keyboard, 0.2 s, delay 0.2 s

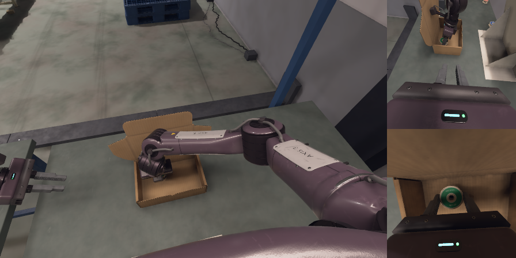R -138 729 319, -6 96 26, 97 0 23, 57. L -391 544 206, 75 64 17, 23 0 -97, 21. Base. Head -13 53. Camera 763, 0 80 60, 100 0 0

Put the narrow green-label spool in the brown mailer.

R> w1 z13
